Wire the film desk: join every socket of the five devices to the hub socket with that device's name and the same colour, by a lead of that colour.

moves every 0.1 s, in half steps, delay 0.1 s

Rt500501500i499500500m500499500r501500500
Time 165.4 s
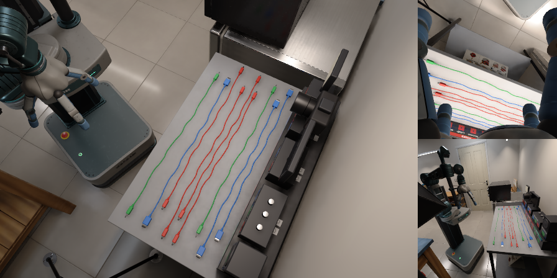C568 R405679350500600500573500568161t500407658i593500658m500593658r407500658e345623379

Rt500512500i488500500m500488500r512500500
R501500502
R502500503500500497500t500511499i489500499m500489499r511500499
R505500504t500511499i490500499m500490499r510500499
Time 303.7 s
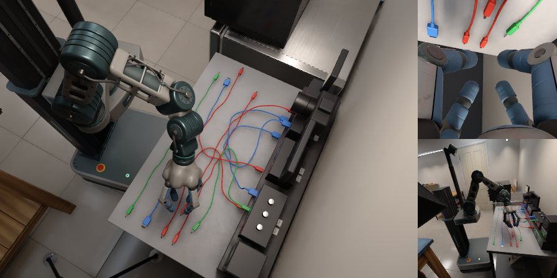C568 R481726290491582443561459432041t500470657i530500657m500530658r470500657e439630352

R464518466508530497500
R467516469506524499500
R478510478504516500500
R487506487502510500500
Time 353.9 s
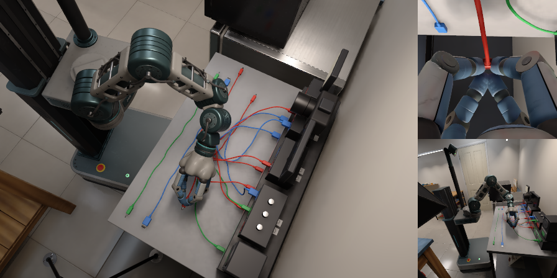C568 R486727295469559426549443434007t500484658i517500658m500510655r492500654e466642361

R540466554500462500500t500531479i456500465m500465471r534500471
R540484552500462502500t500533477i453500461m500463467r536500467
R540494552500460502500t500531479i456500465m500465470r534500471
R540498552500460500500t500526484i462500473m500472478r528500479
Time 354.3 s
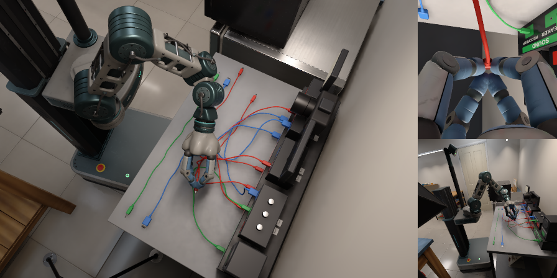C568 R495718306491559420565443450006t500484657i517500658m500509655r493500654e457634368

R540500552502462500500t500521489i469500481m500479486r521500486
R540500552502462500500t500518491i473500485m500483489r517500490
R542502552502462500500t500517491i475500485m500484490r516500490
R540502552502460500500i474500485r516500490
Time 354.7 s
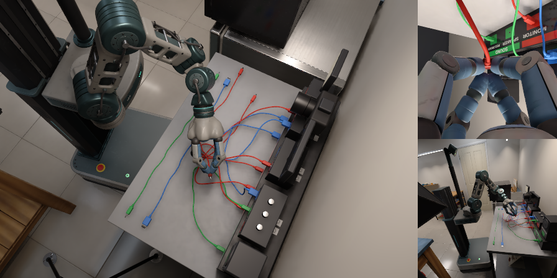C568 R504718318514560421577444470007t500484658i518500658m500510655r492500655e451631372

R540502552502460500500i475500486m500485491r515500491
R540500552502460500500i473500484m500483489r517500489
R540500550500462500500t500516492i476500486m500485491r514500491
R540502550500460500500i476500487
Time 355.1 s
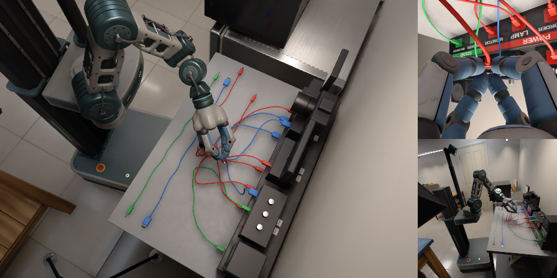C568 R513718329536561429582444493008t500484658i518500658m500510655r492500655e447629373

R544506552502460500500m500486491
R545510547502460500500t500517491i474500485m500484490r516500490
R549516545500462502500t500520489i470500482m500480487r519500487
R553526541500462502500t500522487i467500479m500477484r523500484
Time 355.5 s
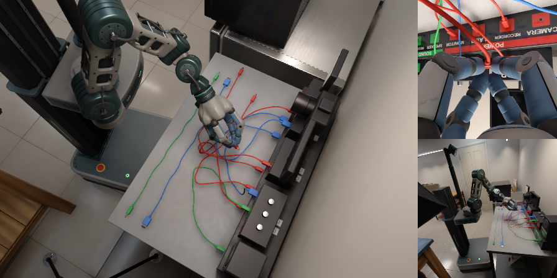C568 R523720340554561442581444517008t500484658i518500658m500510655r492500655e445628373

R558538536502462500500t500524486i464500476m500473481r526500481
R561552524502466500500t500527484i461500472m500470478r529500478e539528492
R560562512502474500500t500529481i457500467m500467473r532500473
R550564499502482500500r531500474
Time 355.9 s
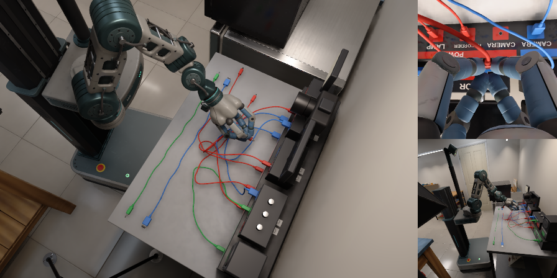C568 R535727348567561458574445538007t500484658i518500658m500510655r493500654e451632372

R541560490500490500500i458500468m500468474
R529546487500496500500t500528482
R517530490
R506514495t500529481i457500467m500467473r531500474
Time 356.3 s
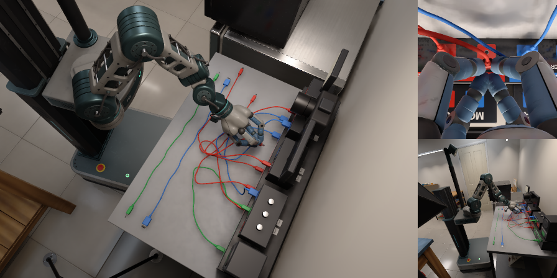C568 R545739347570562464571445544006t500485657i518500658m500510655r493500654e462640372

Rt500524485i463500474m500473480r526500480
Rt500519490i470500482m500480487r518500488
Rt500515492i477500487m500486491r512500492
Rr513500492
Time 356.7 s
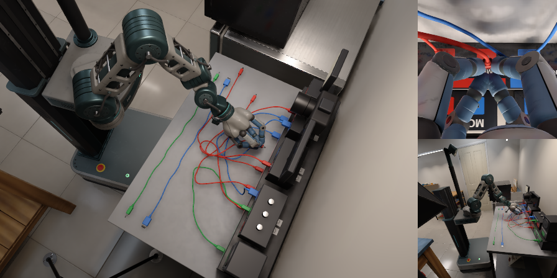C568 R545741347570562465571444544007t500484657i518500658m500510655r493500654e464641371

Rt500515492m500486491
hold
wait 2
R504504498
R508508497
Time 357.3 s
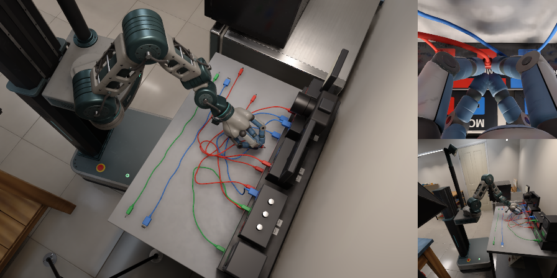C568 R546741346570562464571444544008t500484658i518500659m500511655r492500654e464641371

R512516495
R515518492
R515518492
R513514493
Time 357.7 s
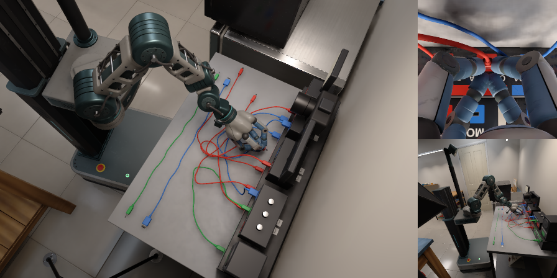C568 R548745345570562464571445544008t500484658i518500659m500511655r492500654e468644371

R512508495
R512502495
R511500493
R509500493
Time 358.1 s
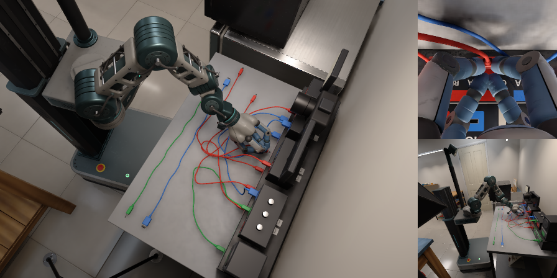C568 R551746344570562465571444544008t500484658i518500659m500511655r492500654e469645370

R510500495
R512500495
R515504494t500517491i474500485m500483489r516500490
R517506492500498498500t500520489i470500481m500479486r520500486
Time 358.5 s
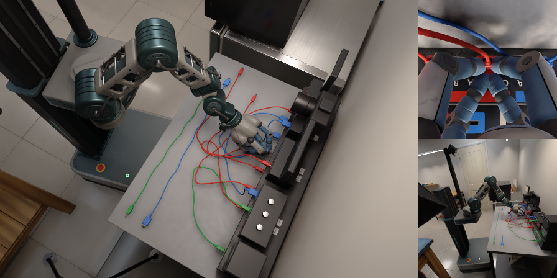C568 R552746343570562464571445544008t500484658i518500659m500511655r492500654e470646369

R521504490t500522487i465500478m500475483r524500483
R525500487500500496500t500525485i462500474m500471479r527500480
R529502487t500528482i458500468m500468474r531500475
R527502487498500496500t500530479i454500463m500464469r534500470
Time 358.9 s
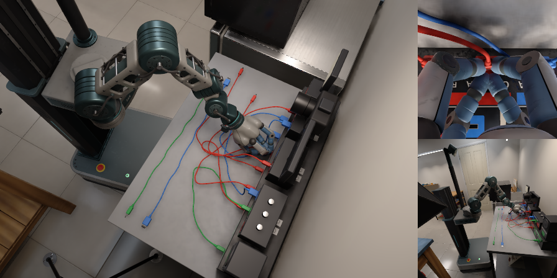C568 R554747342570562465571445544006t500485657i518500658m500510655r493500654e471647368

Rt500531479i454500462m500463468r534500469
Rt500531478i452500460m500462466r535500467
Rt500533477i451500457m500460464r537500465
Rt500533476i450500456m500460463r538500464
Ri450500455m500459461r538500463
R527502487t500534476m500459462
R531502485
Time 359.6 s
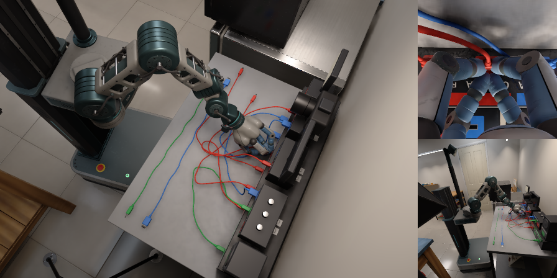C568 R554747342570562465571445544005t500486656i518500658m500510655r494500653e472647368

R533502484
R534502482
hold
R534502482
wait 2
R517502492t500530479i453500460m500463467r534500468
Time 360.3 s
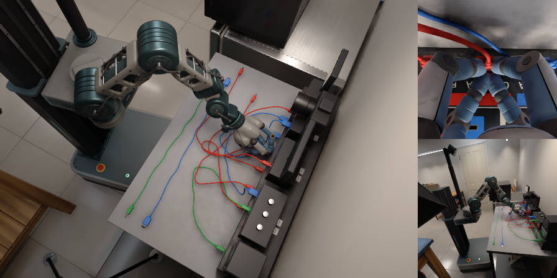C568 R554747342570563465571446544005t500486656i518500658m500510655r494500653e472647368

R502502500t500516490i471500480m500480485r516500486
R498502502t500498499i496500496m500504500r492500501
R496502502t500491501i506500499m500514503r482500504
R489494507500500498500t500490502
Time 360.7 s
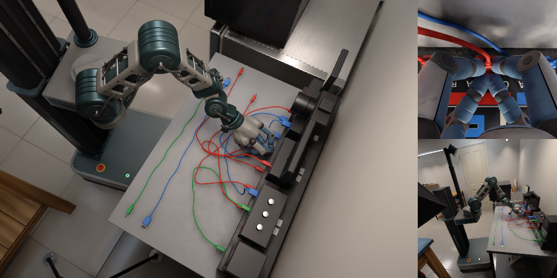C568 R554747342571561465570444544008t500484656i519500658m500511655r492500653e472647369

R477484513t500491502i505500500m500512504
R460470520t500497501i503500500m500507502r493500502
R444458526t500501500i501500500m500502500r498500501
R438440519i499500500
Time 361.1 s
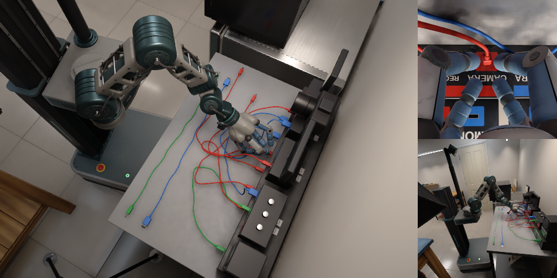C568 R549743345572560465570444544031t500474658i525500657m500524658r476500657e468643371

R438424503
R453420475
R473422451
R491434437
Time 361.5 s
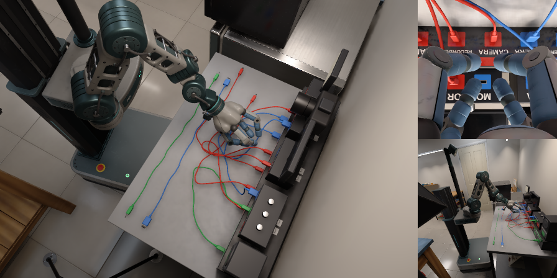C568 R537729345572560465569443545029t500476658i524500657m500524657r476500658e451632369

R503446435
R516472444
R526498457
R529516467
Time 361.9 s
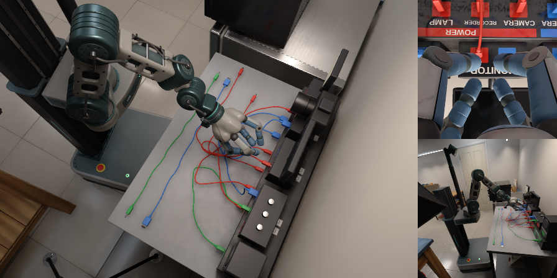C568 R537718333572560465570444544029t500476658i524500657m500524657r476500658e441628361

R526524475
R518526484
R511528493
R508524495e520516496
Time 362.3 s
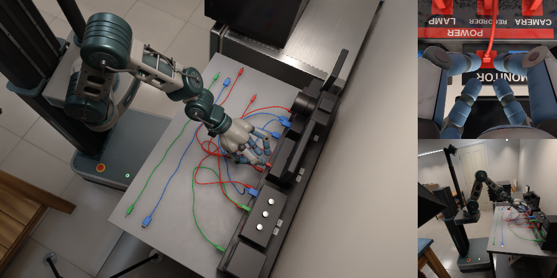C568 R542722327571560465570444544029t500476658i524500657m500524657r476500658e447631358

R504520498e512514497
R500512498
hold
hold
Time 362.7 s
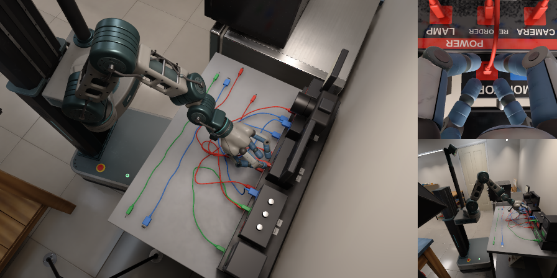C568 R543727326572560465570444544029t500476658i524500657m500524657r476500658e450634358

hold
Rt500513500i488500500m500488500r513500500
hold
Rt500504499i496500499m500496499r504500499
Rt500512494i482500491m500483491r518500491
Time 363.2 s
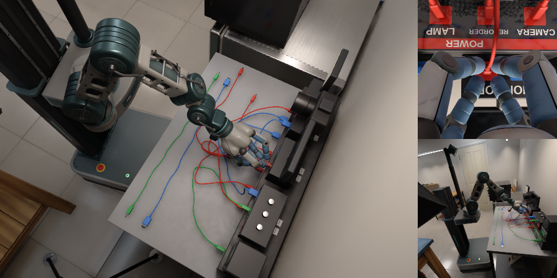C568 R543727326572560465570444544013t500485658i517500658m500516658r484500658e450634358

Rt500524485i465500477m500467478r533500477
Rt500532477i455500462m500458465r542500464
Ri456500463m500462467
Rt500529480i459500466m500464470r537500468
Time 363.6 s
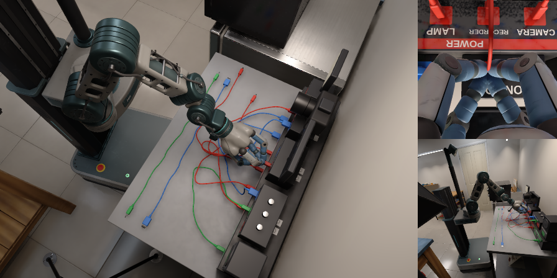C568 R543727326572560464570444544001t500488656i513500656m500508654r491500655e450634358

Rt500528481i460500467m500466471r536500470
Rt500527481i460500468m500466472
R504500498t500527482i461500469m500467473r535500471
R508500495t500526482i462500470m500467474r534500472
R513500493m500468474
R517500492t500526483r534500473
R521500490
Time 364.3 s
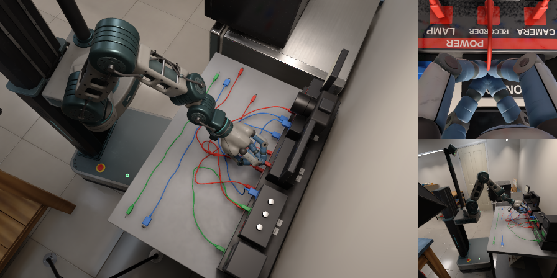C568 R543726326571560465570444544001t500488656i513500656m500508654r491500655e451634357

R525500487
R529498485
R532498482
R532496482
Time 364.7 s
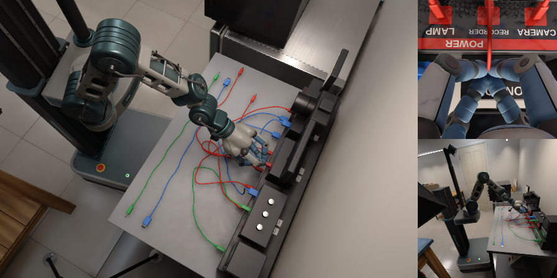C568 R544727326570562465570445544001t500488656i513500656m500508654r492500655e451634357

hold
hold
R515496492t500522486i466500475m500472479r529500478
R502496500t500505494i486500489m500492492r509500491
